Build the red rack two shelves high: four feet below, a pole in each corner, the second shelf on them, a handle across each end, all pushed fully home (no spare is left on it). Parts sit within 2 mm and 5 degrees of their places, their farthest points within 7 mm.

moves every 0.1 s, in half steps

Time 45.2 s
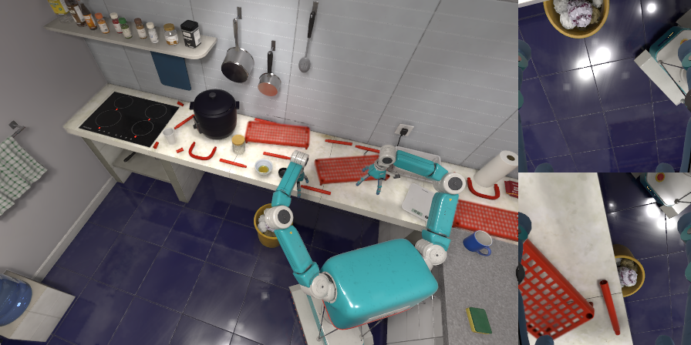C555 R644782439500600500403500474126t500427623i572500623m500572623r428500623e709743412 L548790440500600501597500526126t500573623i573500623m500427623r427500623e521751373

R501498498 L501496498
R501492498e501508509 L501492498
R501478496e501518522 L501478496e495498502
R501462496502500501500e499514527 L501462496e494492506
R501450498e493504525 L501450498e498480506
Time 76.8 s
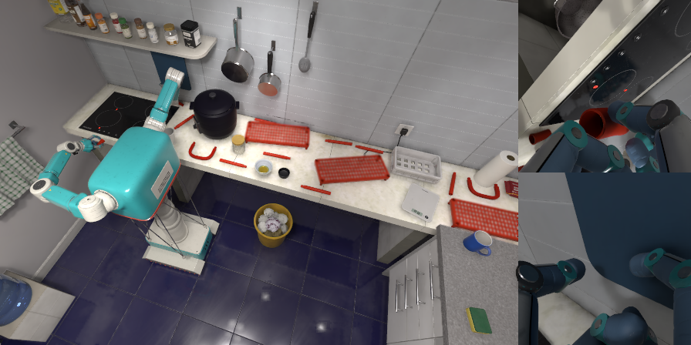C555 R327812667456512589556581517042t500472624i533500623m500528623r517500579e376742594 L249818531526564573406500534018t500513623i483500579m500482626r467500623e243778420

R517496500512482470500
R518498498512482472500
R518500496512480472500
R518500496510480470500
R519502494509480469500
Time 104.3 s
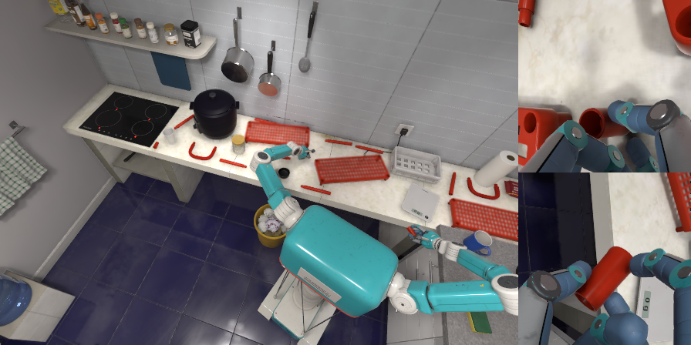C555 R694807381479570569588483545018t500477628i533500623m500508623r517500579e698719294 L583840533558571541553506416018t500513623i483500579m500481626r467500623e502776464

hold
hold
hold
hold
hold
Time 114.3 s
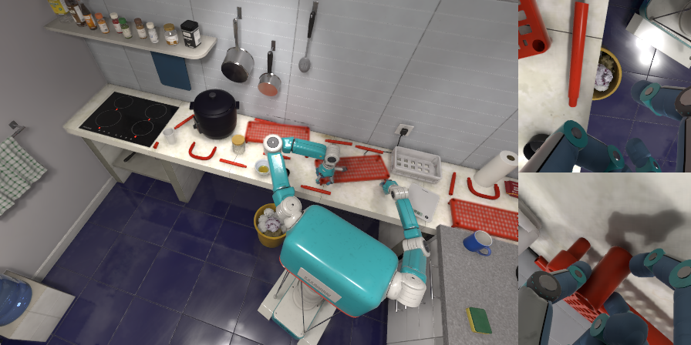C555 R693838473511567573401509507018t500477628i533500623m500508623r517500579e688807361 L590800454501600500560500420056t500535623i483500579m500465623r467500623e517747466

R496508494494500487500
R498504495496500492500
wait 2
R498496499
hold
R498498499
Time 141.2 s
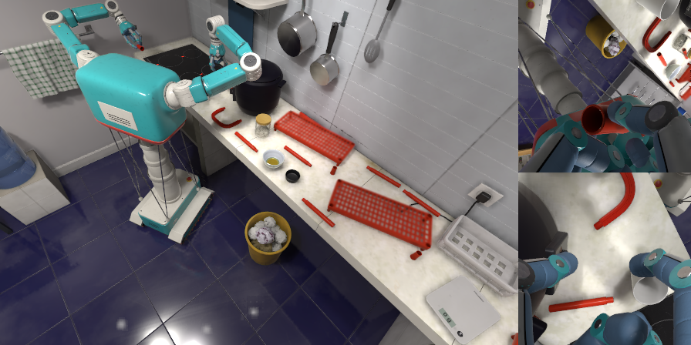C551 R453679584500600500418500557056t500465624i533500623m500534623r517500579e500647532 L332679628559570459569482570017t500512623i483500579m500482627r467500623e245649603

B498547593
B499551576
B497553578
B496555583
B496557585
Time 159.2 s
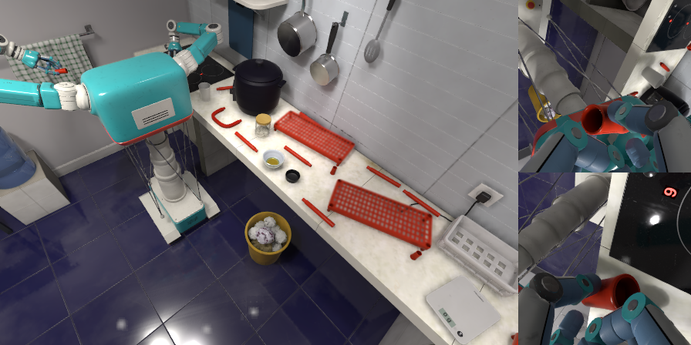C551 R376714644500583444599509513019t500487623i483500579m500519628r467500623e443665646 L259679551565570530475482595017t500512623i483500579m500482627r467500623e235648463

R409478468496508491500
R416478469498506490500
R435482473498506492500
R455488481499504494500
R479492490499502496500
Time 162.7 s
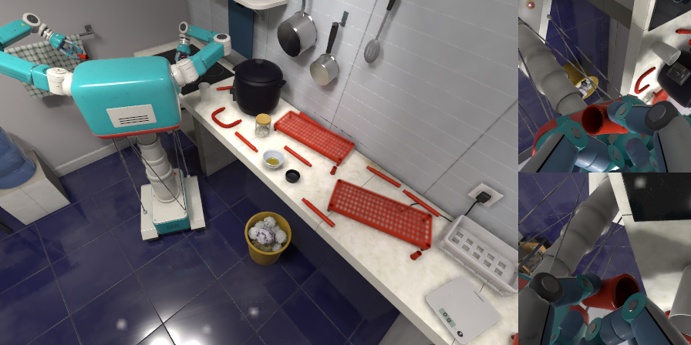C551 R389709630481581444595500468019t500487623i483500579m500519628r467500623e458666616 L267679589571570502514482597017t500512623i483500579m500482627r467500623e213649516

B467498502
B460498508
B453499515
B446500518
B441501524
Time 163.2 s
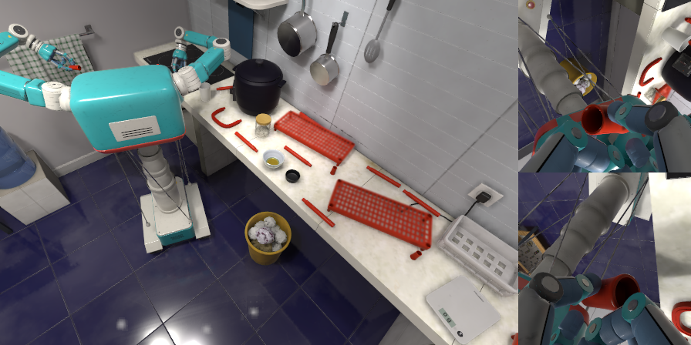C551 R390709612485581443597500474019t500487623i483500579m500519628r467500623e460666600 L271679563571570507508482598017t500512623i483500579m500482627r467500623e222648483

L502496498 B437501531
R498498500 B435502537
B433502541
B431502546
L501496496 B432503548
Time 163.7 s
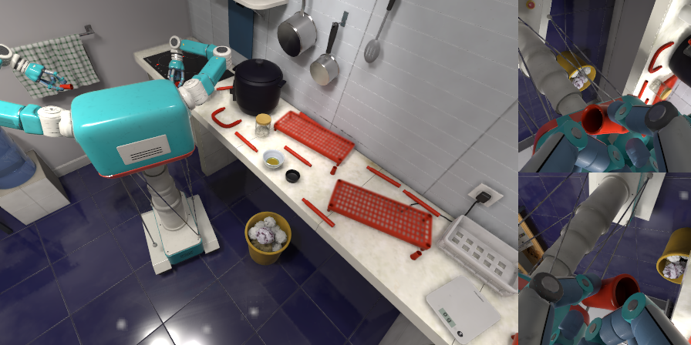C551 R393709578492581442599500486019t500487623i483500579m500519628r467500623e463666577 L281679515570570515496482598017t500512623i483500579m500482627r467500623e240649434

B435503548
B438503552
B442503554
B447503554
B453503551
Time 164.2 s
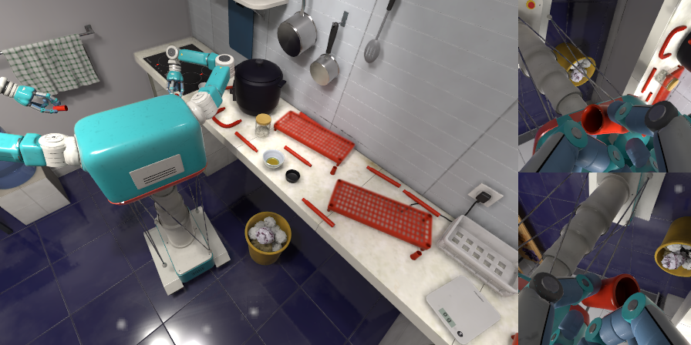C551 R398709552497581441600500495019t500487623i483500579m500519628r467500623e468666556 L292679479568570522487482598017t500512623i483500579m500482627r467500623e260648392

B460503548
B467503544
B475504538
B484504532
R500498500
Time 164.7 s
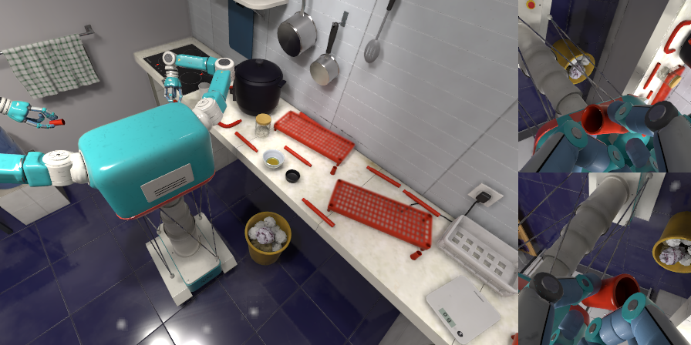C551 R398709537502581441600500504019t500487623i483500579m500519628r467500623e467666549 L299678454566570528479482596017t500512623i483500579m500482627r467500623e273648368

B495505513
R500500502 L499500506 B491506502
B485506497
R507494494 B479505497
B473504499
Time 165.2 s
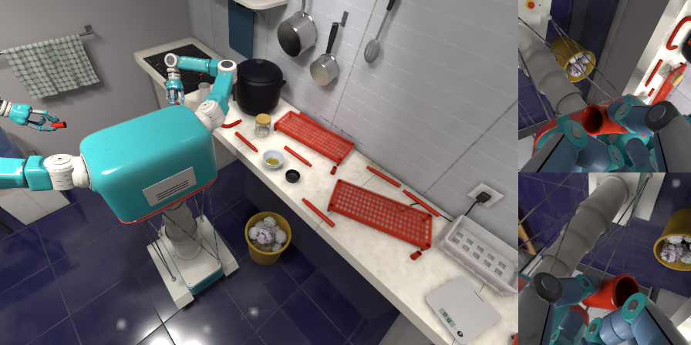C551 R403709532501581441600500503019t500487623i483500579m500519628r467500623e473666543 L303679451566570527480482596017t500512623i483500579m500482627r467500623e276648365

B468503499
B462502497
B457502493
B452501489
B447500487
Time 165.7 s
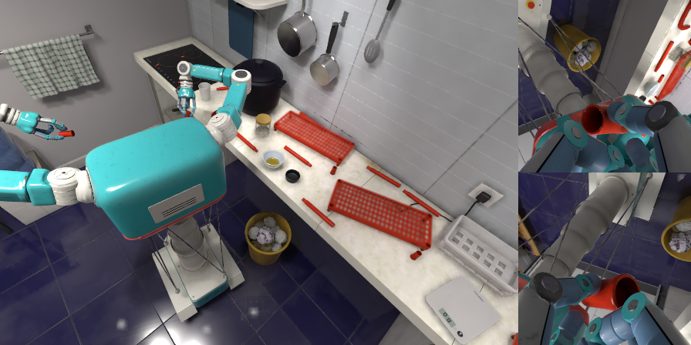C551 R422709514498581441600500497019t500487623i483500579m500519628r467500623e491666521 L317679439568570523485482597017t500512623i483500579m500482627r467500623e286648353

B443500482
B440499477
B437499474
R502498498 B434499469
B432498466
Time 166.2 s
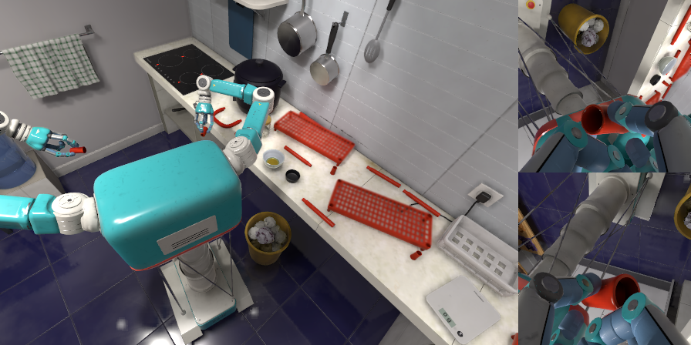C551 R445709488494581441600500491019t500487623i483500579m500519628r467500623e517666486 L335679420569570519492482598017t500512623i483500579m500482627r467500623e300649335

B429498463
R502496498 L502496498 B428498459
B428498458
B428498454
B428499451
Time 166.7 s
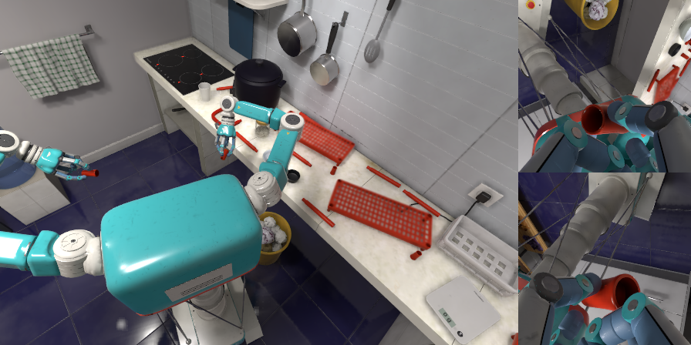C551 R475709447489581442598500481019t500487623i483500579m500519628r467500623e545666443 L359679390570570512501482598017t500512623i483500579m500482627r467500623e314649312

B429500448
B431500448
B433500449
L498500502 B435500449
B439500451
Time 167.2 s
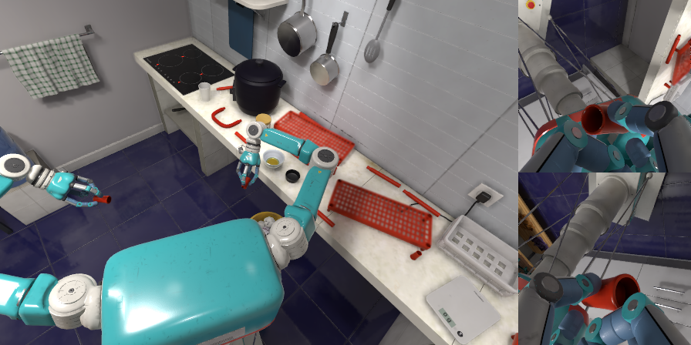C551 R498709412483581444596500471019t500487623i483500579m500519628r467500623e569666397 L378679367571570505511482598017t500512623i483500579m500482627r467500623e326649292

B443500453
B446500454
B450500456
B455500458
B461500460
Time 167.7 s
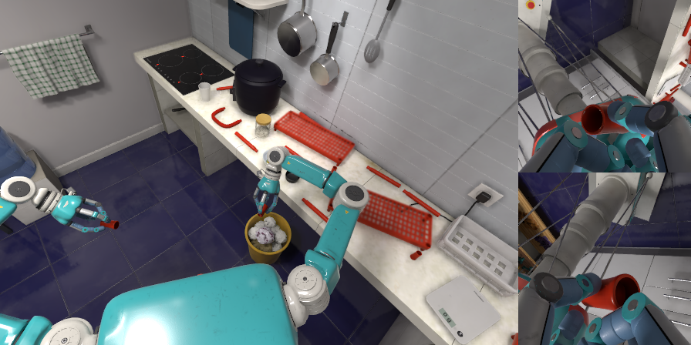C551 R515709380478581445593500463019t500487623i483500579m500519628r467500623e584666360 L391679346571570499519482596017t500512623i483500579m500482627r467500623e333649276

B466499462
L500498500 B471499465
B477499467
B483499470
B489498475
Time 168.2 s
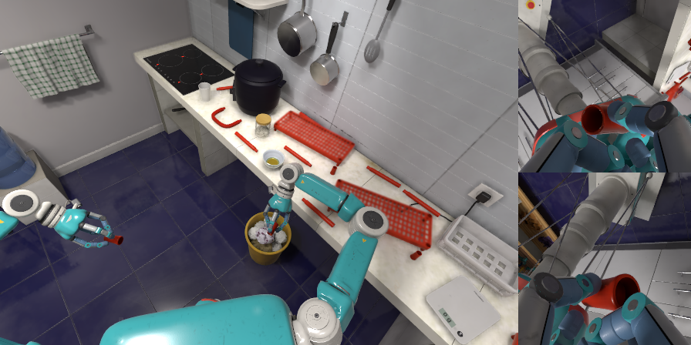C551 R525709360475581447590500457019t500487623i483500579m500519628r467500623e592666339 L399679333571570494525482595017t500512623i483500579m500482627r467500623e336649269

hold
B503497484
R498498500 L498498498 B510496482
L500498500 B517495478
B524495474
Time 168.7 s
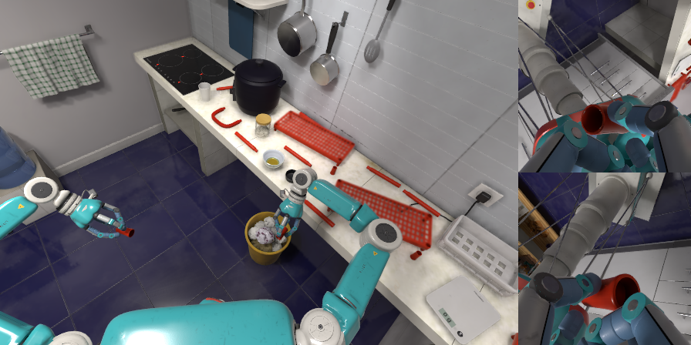C551 R534709357470581450586500448019t500487623i483500579m500519628r467500623e599666330 L407678343570570487535482592017t500512623i483500579m500482627r467500623e337649285

B531494470
R500498500 B536493464
R502498502 B541492457
L502498502 B545491451
B547490447
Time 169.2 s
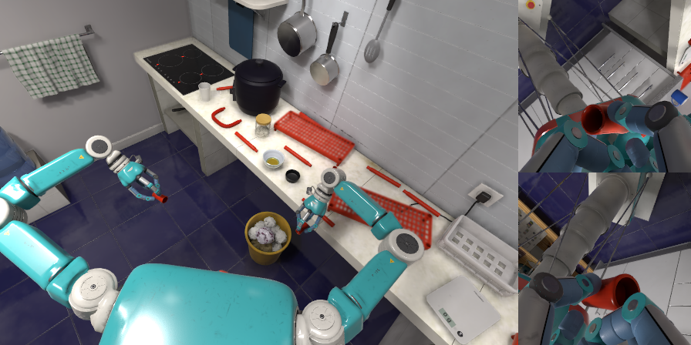C551 R552709363461581456574500433019t500487623i483500579m500519628r467500623e611666322 L424679373567570474552482584017t500512623i483500579m500482627r467500623e347649336

B549488444
B549487445
R502500500 B548485446
L502498500 B545483450
B542481456
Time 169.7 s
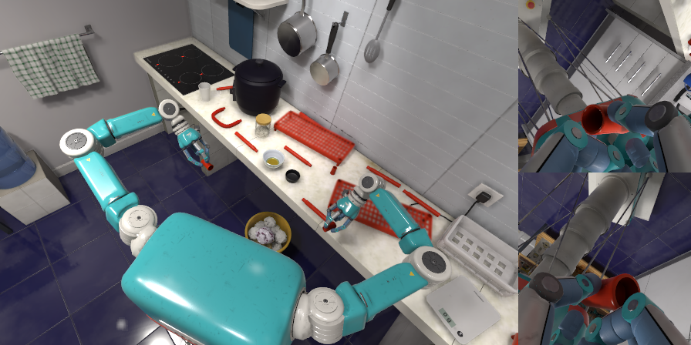C551 R582709365449581471550500413019t500487623i483500579m500519628r467500623e624666309 L463679415555570454575482563017t500512623i483500579m500482627r467500623e374649397

B538479463
B532478470
B526476480
R498496498 L497496497 B519475491
B512474501
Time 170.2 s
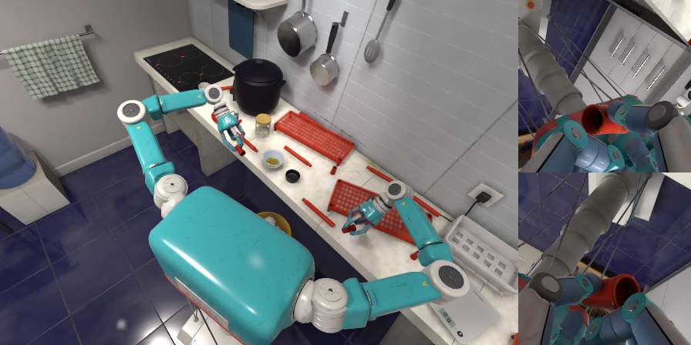C551 R599709363444581480533500406019t500487623i483500579m500519628r467500623e630666300 L492679434546570445585482549017t500512623i483500579m500482627r467500623e401649432

L495496495 B504473512
L495496495
hold
hold
hold
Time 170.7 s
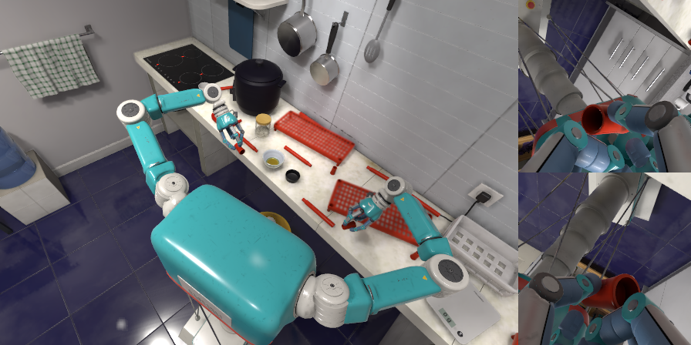C551 R599709366445581479535500406019t500487623i483500579m500520628r467500623e632666305 L490679434547570446584482551017t500512623i483500579m500482627r467500623e399649431

hold
hold
hold
hold
hold
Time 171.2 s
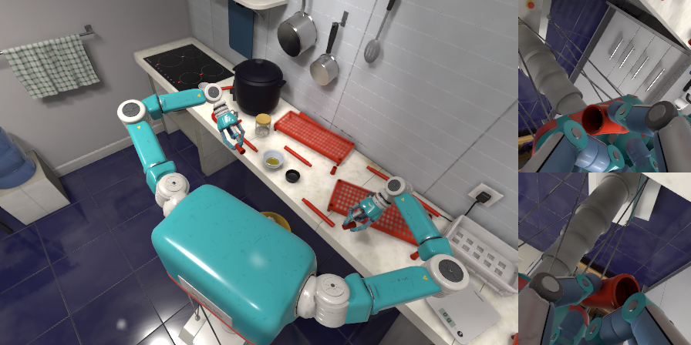C551 R599709367445581479535500406019t500487623i483500579m500520628r467500623e632666305 L490679435547570446584482551017t500512623i483500579m500482627r467500623e399649432

L509504504508502500500 B500500500
L522512508516504499500
L536522517522508499500
R498496492 L546526513528510498500
R498494490 L552528511532512497500
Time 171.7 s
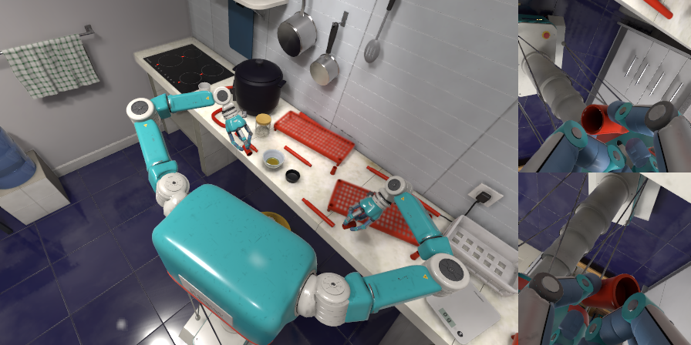C551 R599709366445581479536500407019t500487623i483500579m500520628r467500623e632666305 L499684438545579458587472541017t500512623i483500579m500482627r467500623e405649436

L553532519534514497500
L552532522534516497500
L549532518534516497500
R498496498 L548530512534516497500
L546530513534516495500
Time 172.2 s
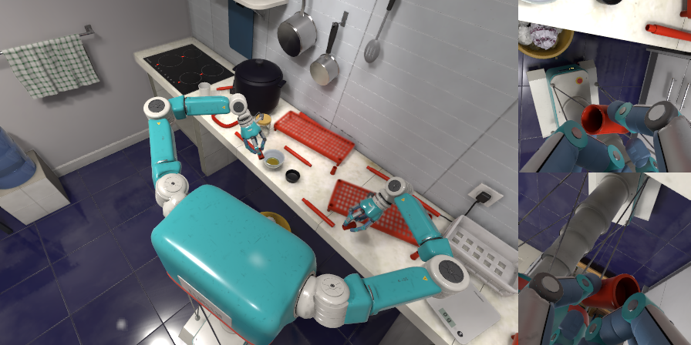C551 R599709366445581479535500406019t500487623i483500579m500520628r467500623e632666304 L513694444543588478590460516017t500512623i483500579m500482627r467500623e418651441

R498498502 L548530516532518495500
L550530514532518495500
L549528510532520495500e543502509
L547528508532520495500
L547528510532520495500
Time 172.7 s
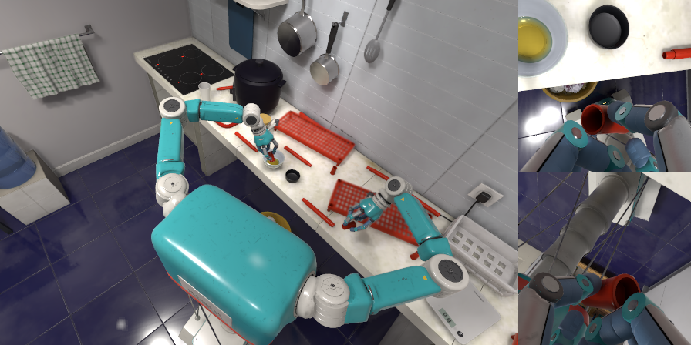C551 R599709366445581479535500406019t500487623i483500579m500520628r467500623e632666305 L527703448545589497588455486017t500512623i483500579m500482627r467500623e430653444

L549528508529522494500
L548528506529522494500
L546528504530522496500
L546528504528522496500
L548526504527522494500
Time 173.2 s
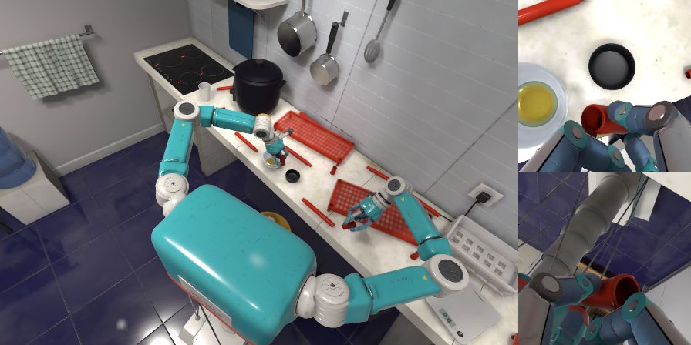C551 R599709367445581479535500406019t500487623i483500579m500520628r467500623e632666305 L541711450550586511580459456017t500512623i483500579m500482627r467500623e441657445

L547526502529524494500
L547526500529524494500
L547526498527524492500
L547526498527524492500
L544526497527524494500
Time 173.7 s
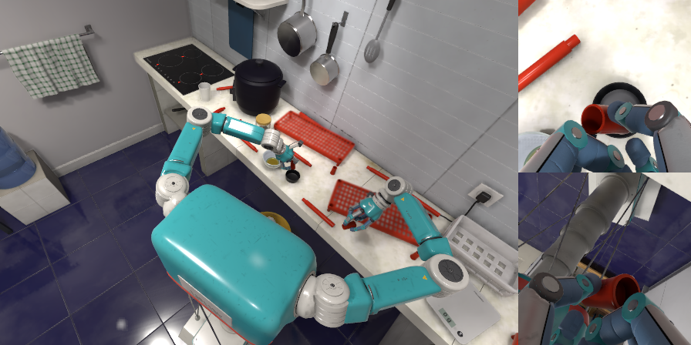C551 R599709367445581479535500406019t500487623i483500579m500520628r467500623e632666305 L555719450559578520565470430017t500512623i483500579m500482627r467500623e451662445

L544526495527524494500
L546526494525526493500
L546526494525526493500e531518493
L543528491527526492500
L541528489527524492500
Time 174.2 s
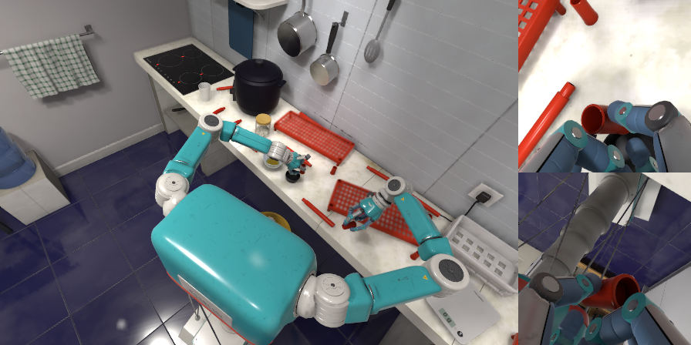C551 R599709367445581479535500406019t500487623i483500579m500520628r467500623e632666305 L567726449568570523546485412017t500512623i483500579m500482627r467500623e461669444

L533536491521520493500
L525536495515516495500
L515534495
L507528496
L502514498
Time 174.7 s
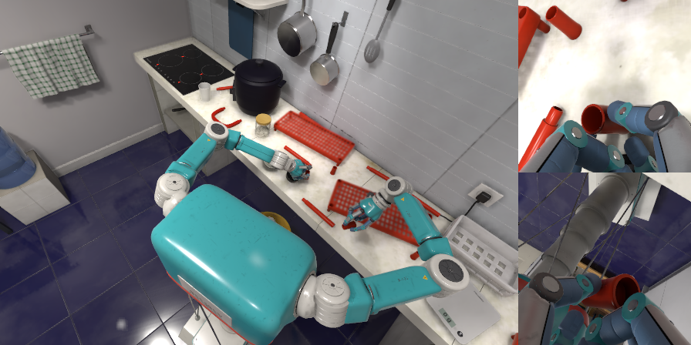C551 R599709366445581479535500406019t500487623i483500579m500520628r467500623e632666305 L573736447573565523535494406017t500512623i483500579m500482627r468500623e466677442

Lt500502500r497500501
L498498500t500503500r496500501
Lt500503500r496500501
Lr496500501
L500498498t500498499
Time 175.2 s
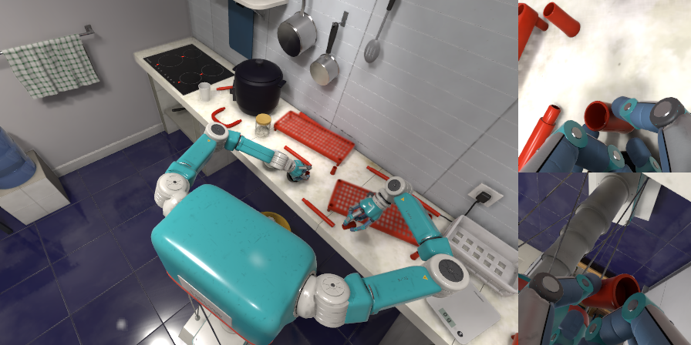C551 R599709367445581479535500406019t500487623i483500579m500520628r467500623e632666305 L573737448573565523535494407019t500517624i483500579m500484626r466500624e466678442

L501498496502500500500t500494499m500503499r497500500
L504500491502500502500
L507502486502500502500
L510500481504500501500t500498499r503500499
L510502479504500501500t500498498
